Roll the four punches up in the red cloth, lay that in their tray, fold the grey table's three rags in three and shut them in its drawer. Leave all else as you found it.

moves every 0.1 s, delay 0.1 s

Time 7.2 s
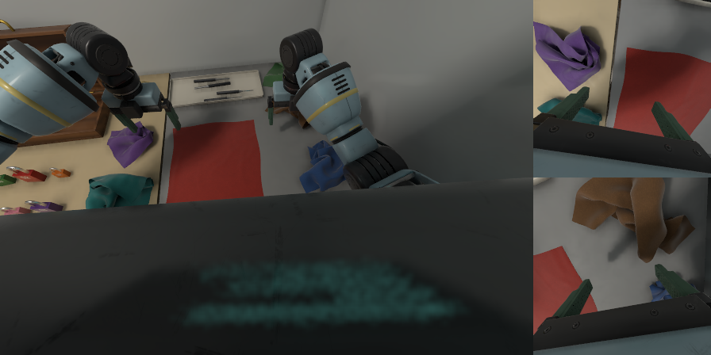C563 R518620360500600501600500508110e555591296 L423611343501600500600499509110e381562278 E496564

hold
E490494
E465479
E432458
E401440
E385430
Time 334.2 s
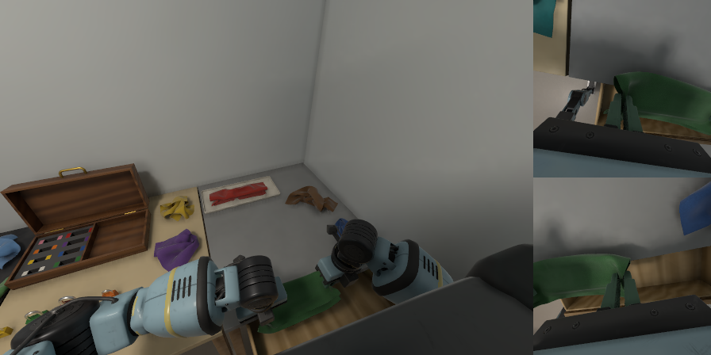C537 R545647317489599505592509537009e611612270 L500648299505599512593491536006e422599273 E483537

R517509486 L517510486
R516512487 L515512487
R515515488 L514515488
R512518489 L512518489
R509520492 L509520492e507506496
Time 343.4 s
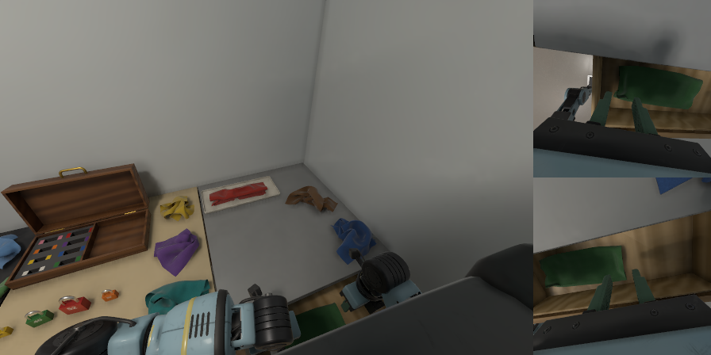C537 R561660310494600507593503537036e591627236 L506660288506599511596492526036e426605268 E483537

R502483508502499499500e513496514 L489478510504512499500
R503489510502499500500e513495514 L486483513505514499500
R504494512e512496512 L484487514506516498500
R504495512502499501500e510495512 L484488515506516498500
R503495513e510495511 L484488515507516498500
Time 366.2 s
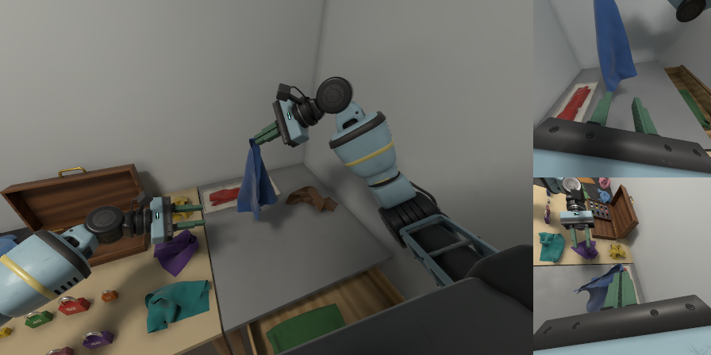C537 R493560371422559523478440577002e576582320 L455609348585530543532534412036e380587252 E483537

R501500499485509504500
R500500499484510504500
R500499500485510503500
R501499501485510503500
R501500500484509504500
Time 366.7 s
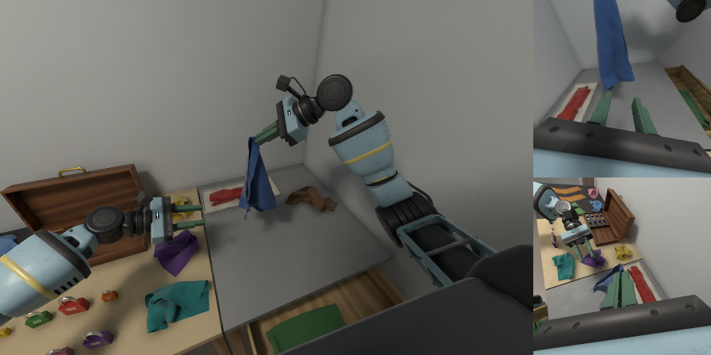C537 R494560371422560520496463593002e574582321 L455609348585530543532534412036e380587252 E483537

R501500500484509504500
R500500500485510504500
R500499500485510504500
R501500500485509504500
R501500500485509503500
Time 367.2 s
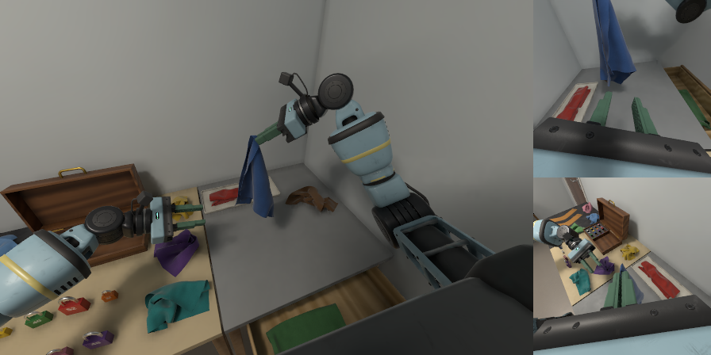C537 R494560371421559516515492599002e573583321 L455609348585530543532534412036e380587252 E483537

R501500500484510503500
R500499500484510503500
R500500500484509503500
R501500500485509502500
R501500500484509502500e494502499
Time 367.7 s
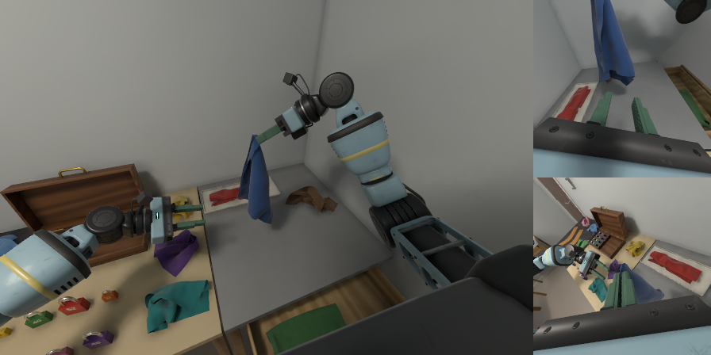C537 R494560371420558513531522593002e571583321 L455609348585530543532534412036e380587252 E483537

R501500499484509503500
R501500499484509503500
R501500500485510502500
R500500500485510502500
R500500500484509502500
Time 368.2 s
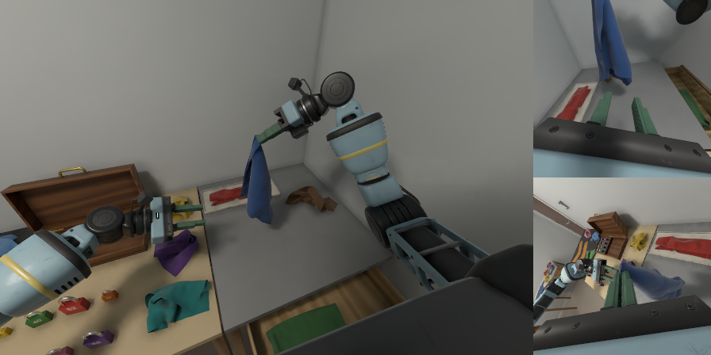C537 R495560371419558510544548576002e569584321 L455609349585530543532534412036e380587252 E483537

R501500500484509503500
R501500500485509502500
R501500499484509502500
R501499499484509502500
R501500500484509501500
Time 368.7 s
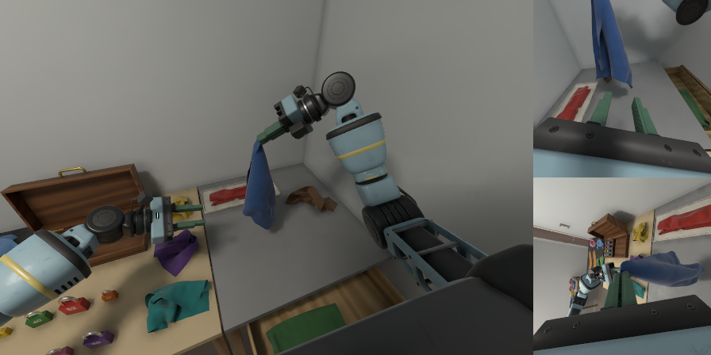C537 R495560371418557507552569549002e567584321 L455609349585530543532534412036e380587252 E483537

R500501500484509501500
R500500500484509501500
R501500500484509501500
R501499500484509501500
R501500500484509501500
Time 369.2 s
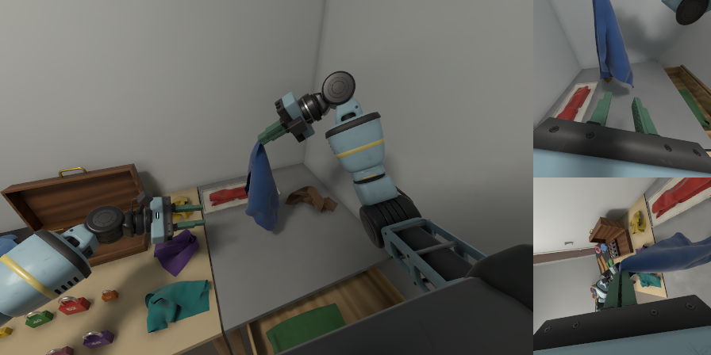C537 R496560371418557503556581517002e566584321 L455609349585530543532534412036e380587252 E483537

R501500500484509501500
R501500499484509501500
R501500499484509501500
R501500500484509501500
R500500500484509500500
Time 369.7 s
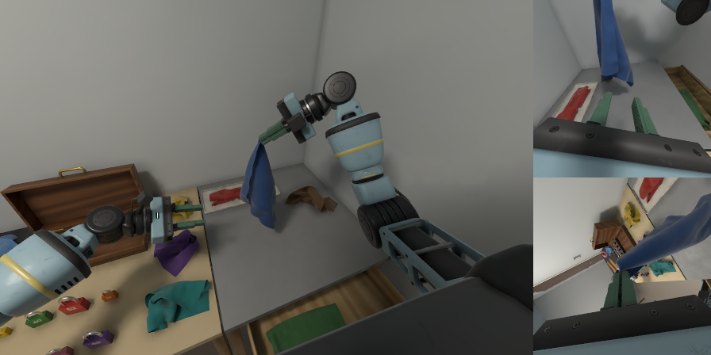C537 R496560371417556500555582483002e565584321 L455609349585530543532534412036e380587252 E483537

R500499500484509500500e501498501
R501499500484509500500e507497501
R502500500484509500500
R501500500484509500500
R500500500484509500500
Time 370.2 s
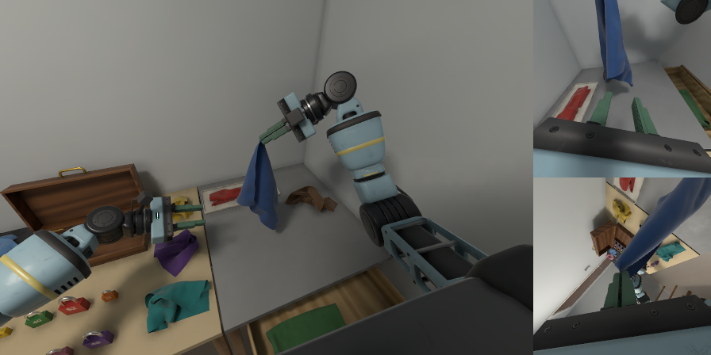C537 R497560370417555497549572451002e566583321 L455609348585530543532534412036e380587252 E483537

R500500499484509499500
R501500499483509499500
R501500500483509499500
R501500500484509499500
R501500500484509499500e505497501
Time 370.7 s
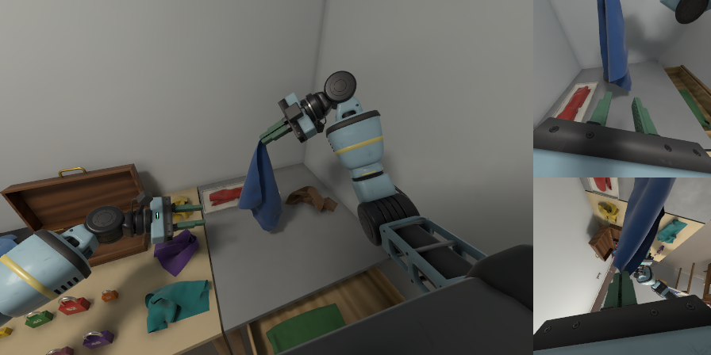C537 R497560370417555494539552424003e565583321 L455609348585530543532534412036e380587252 E483537

R501500500484509500500e510496501
R501500500484509500500
R501500500486508499500 L500500500
R500500500487507499500
R500499500491505500500
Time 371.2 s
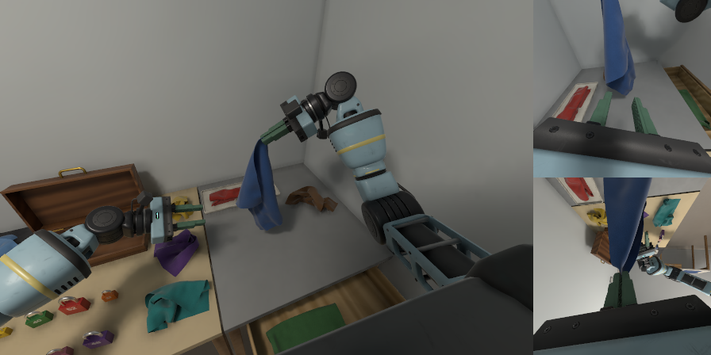C537 R497560370416554492526527407002e567582322 L455609349585530543532534412036e380587252 E483537

R500500500495503500500
hold
hold
hold
hold
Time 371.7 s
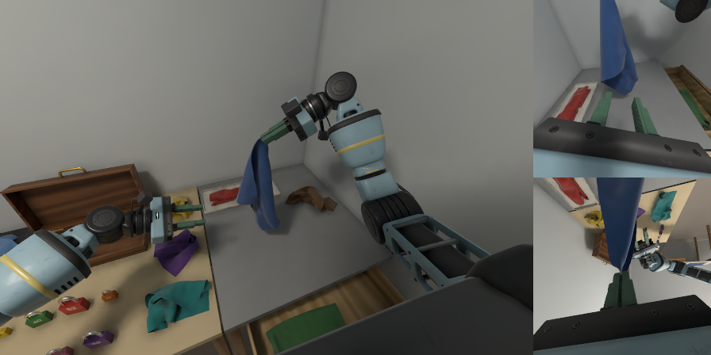C537 R497560370416553492522521405002e566582322 L455609349585530543532534412036e380587252 E483537

hold
hold
hold
hold
hold
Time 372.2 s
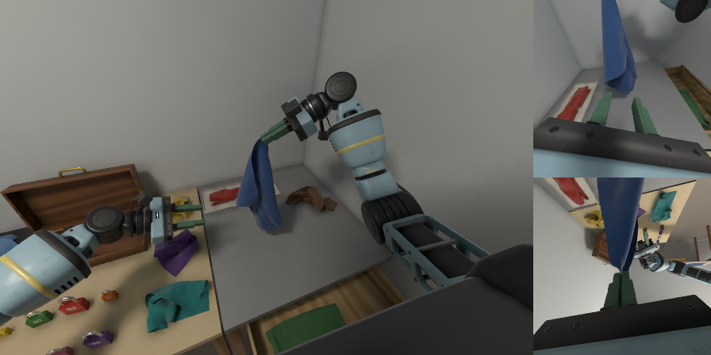C537 R497560370416553492522521405002e566582322 L455609349585530543532534412036e380587252 E483537

hold
hold
hold
hold
hold
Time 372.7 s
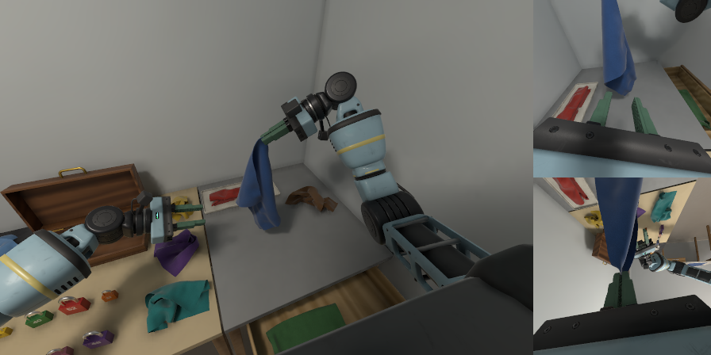C537 R497560370416553492522521405002e566582322 L455609349585530543532534412036e380587252 E483537

hold
hold
hold
hold
hold
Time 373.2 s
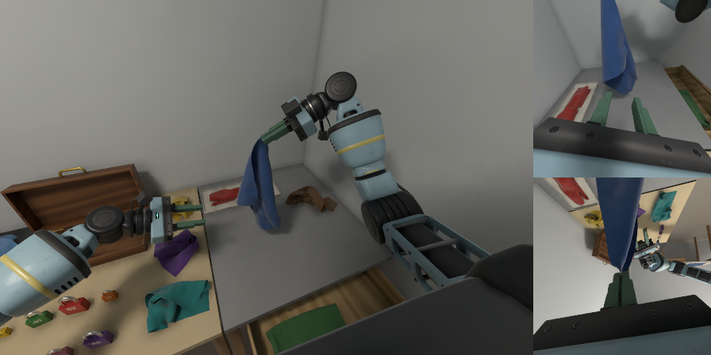C537 R497560370416553492522521405002e566582322 L455609349585530543532534412036e380587252 E483537

hold
hold
hold
hold
hold
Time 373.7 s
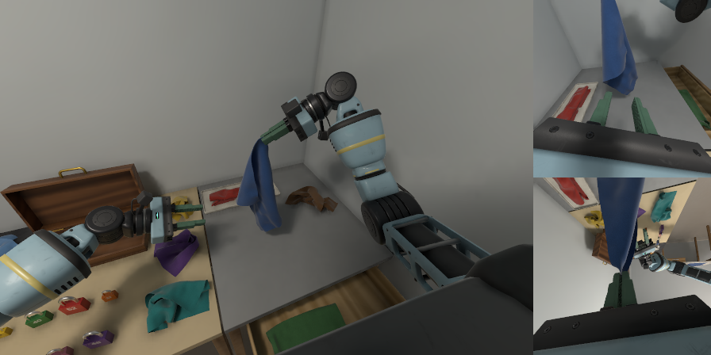C537 R497560370416553492522521405002e566582322 L455609349585530543532534412036e380587252 E483537

hold
hold
hold
hold
hold
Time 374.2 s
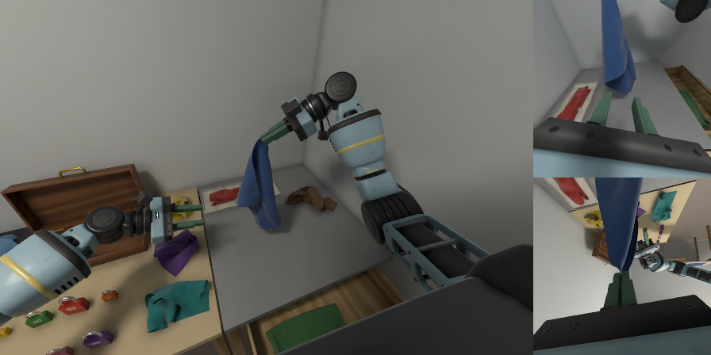C537 R497560370416553492522521405002e566582322 L455609349585530543532534412036e380587252 E483537

hold
hold
hold
hold
hold
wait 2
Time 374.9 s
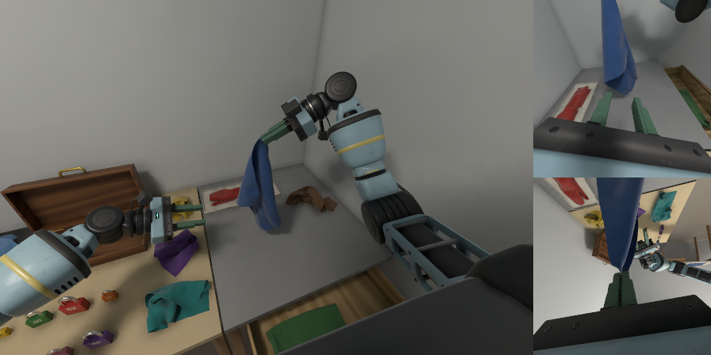C537 R497560370416553492522521405002e566582322 L455609349585530543532534412036e380587252 E483537

hold
hold
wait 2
R500500499499501500500
hold
R499500499497503500500
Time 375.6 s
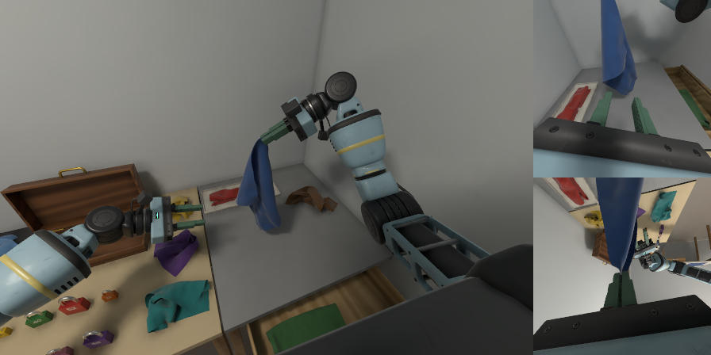C537 R497560370416553492522520405002e567582322 L455609349585530543532534412036e380587252 E483537

R497500499496506501500
R496500499495508501500
R496499499494508500500
R496499499494508500500
R496500498494508501500
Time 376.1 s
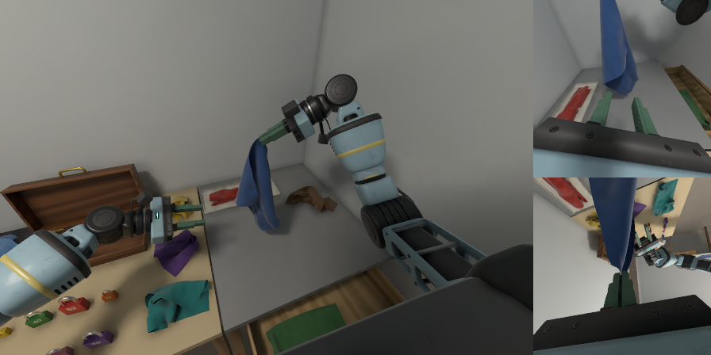C537 R496560370415552497512513402002e567584321 L455609349585530543532534412036e380587252 E483537

R496500498494508501500
R496500499494509500500
R496500499494509500500
R496501498494508500500
R496500498494508500500
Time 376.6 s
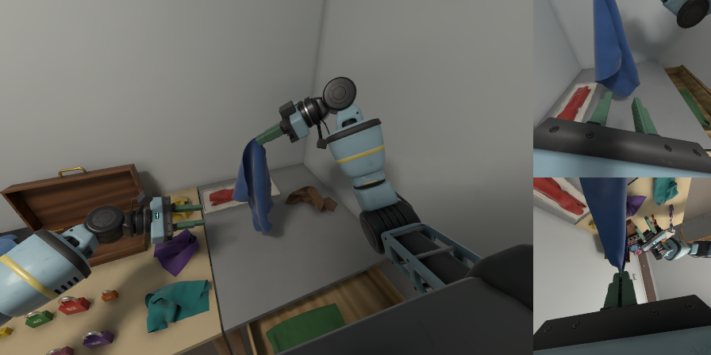C537 R494560369415552505496502400002e566587319 L455609349585530543532534412036e380587252 E483537

R496500498494508501500
R497500498494508501500
R497500499494509500500
R496500499494509500500
R496500498494508500500
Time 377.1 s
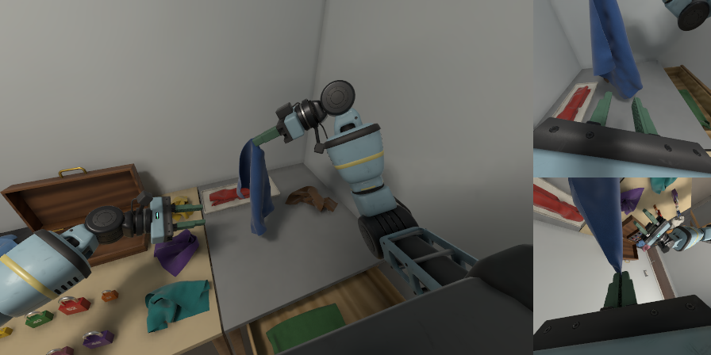C537 R492560368415552512480491402003e566589318 L455609349585530543532534412036e380587252 E483537

R496500498494508500500
R496499499494508501500e487506497
R496499499495508501500e466511493
R497500499496507500500e453513490
R498501499497505500500e465508493
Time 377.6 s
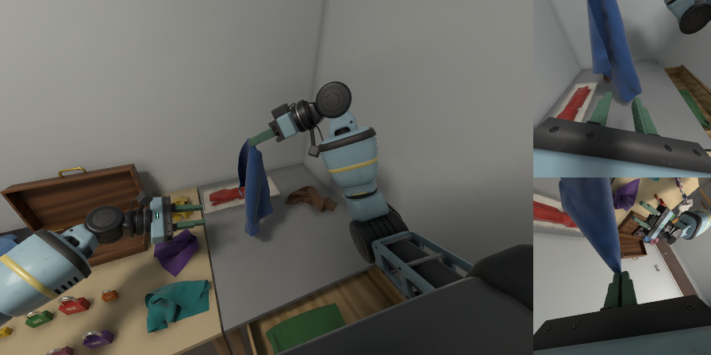C537 R490560367417552519467480408003e558593316 L454609349585530543532534412036e380587252 E483537

R499502499
R501500500499501499500
hold
hold
hold
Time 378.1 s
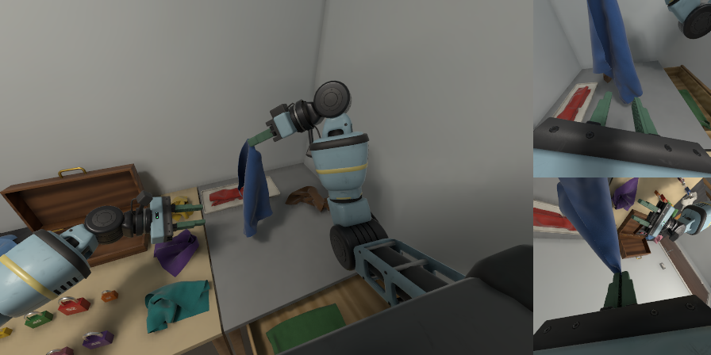C537 R490560367418554521462477410003e550594315 L455609348585530543532534412036e380587252 E483537

hold
hold
hold
hold
hold
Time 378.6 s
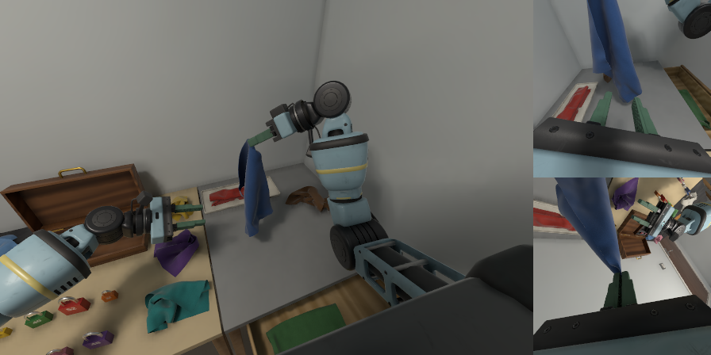C537 R490560367418554521462477410003e550594315 L455609348585530543532534412036e380587252 E483537

hold
hold
hold
hold
hold
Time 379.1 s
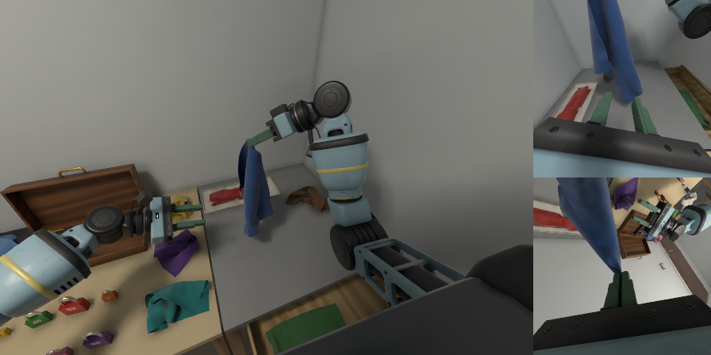C537 R490560367418554521462477410003e550594315 L455609348585530543532534412036e380587252 E483537

hold
hold
hold
hold
hold
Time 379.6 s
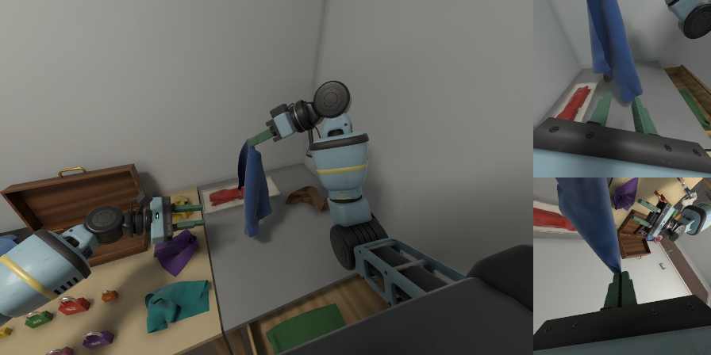C537 R490560367418554521462477410003e550594315 L455609348585530543532534412036e380587252 E483537

hold
hold
hold
hold
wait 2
Le504507498
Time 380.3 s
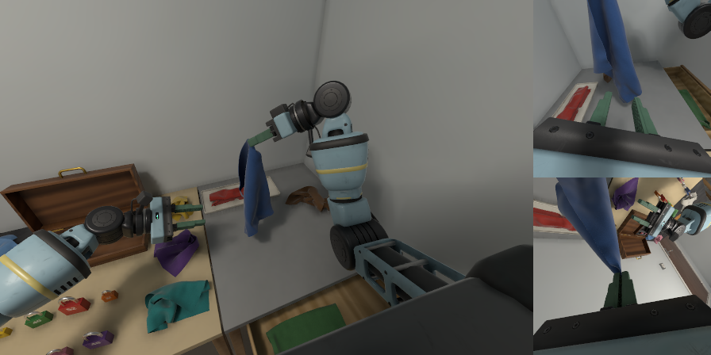C537 R490560367418554521462477410003e550594315 L455609348585530543532534412036e380587252 E483537

Le508514497
L501500500e510517496
Le510517497
L500500500501500500500e511517497
L500500500501500500494e512517497
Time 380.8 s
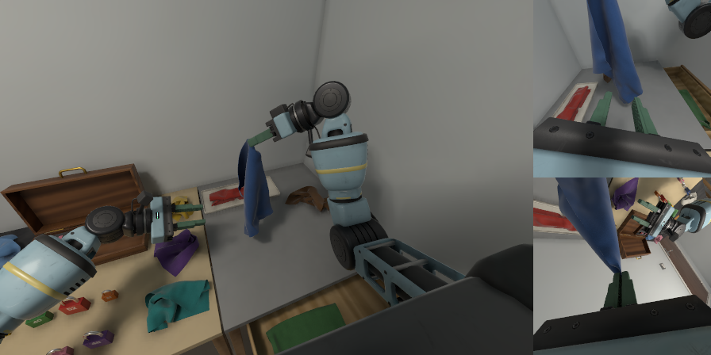C537 R489560367418554521462477410003e550594315 L455609349585530543532534412036e384594251 E483537

L501499500500499500500e508511498
L501499500499498499500
L503498500498495497500
L505498500497492496500
L507498500496489496500
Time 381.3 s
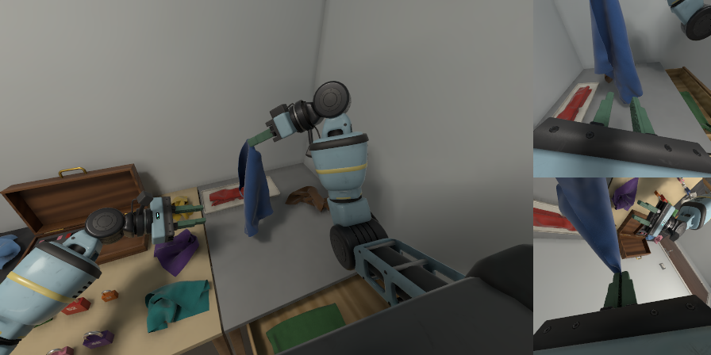C537 R489560367418554521462477410003e550594315 L455609349584528546536532413030e387599249 E483537

L507498500496488495497
L507498499496488495500
L507498499496488495500
L506497500496488495500
L507497500496488494500
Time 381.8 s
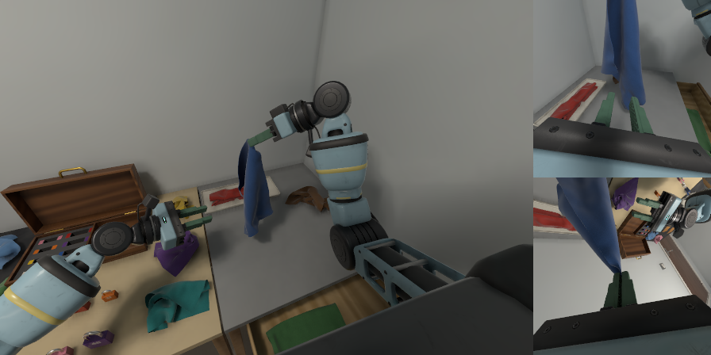C537 R489560367418554521462477410003e550594315 L459608348575525561556522421027e384599245 E483537

L507497499496488494500
L507498499495488495500
L507497499496488495500
L507497500496488494500
L507497500496488495500
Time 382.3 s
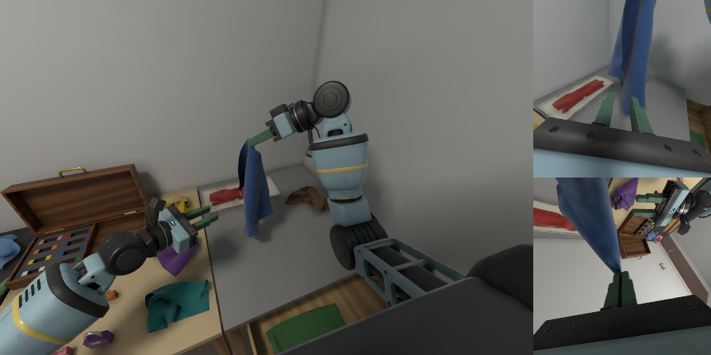C537 R489560367418554521462477410003e550594315 L462606348563524574574510434027e386603242 E483537

L507497501496488495500
L508498503498487496500
L509498505499486498500
L510497506500486499500
L510496507501486499500
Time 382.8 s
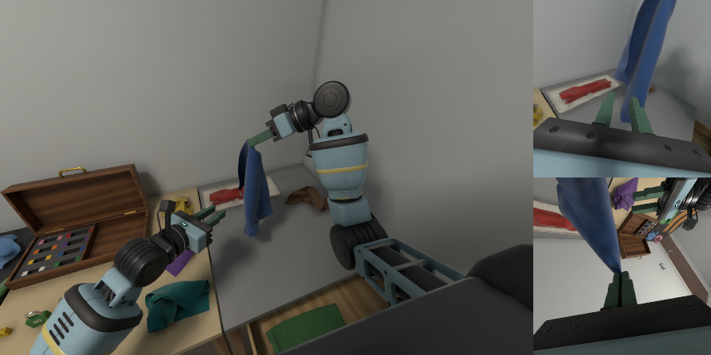C537 R489560367418554521462477410003e550594315 L467605349546524585588500452027e404618239 E483537

L511496507502486499500
L512496507502486500500
L511497508501486500500
L511497508501486500500
L510497506501487500500
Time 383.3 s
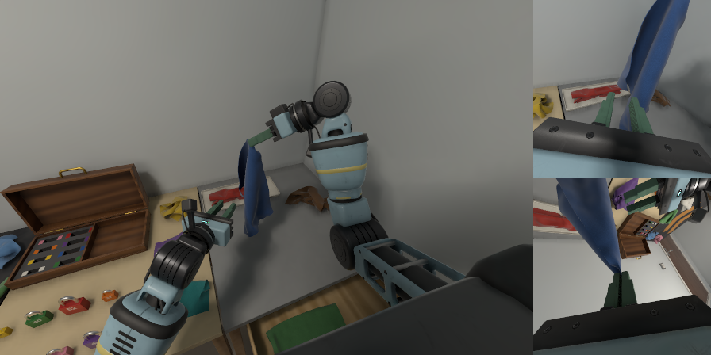C537 R489560367418554521462477410003e550594315 L473603353524522595597500476027e430626239 E483537

L509497505501488500500e533500501
L506498504501492500500e516498503
L503499502500495500500e505498504
R499500500 L501500501
hold
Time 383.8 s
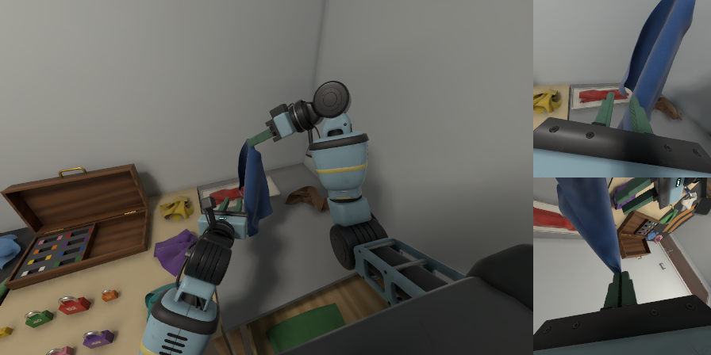C537 R489560367418554521462477410003e550594315 L477602355507521598600500493027e444627239 E483537

hold
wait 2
L500500501
L501500503
L501501507
L501502510
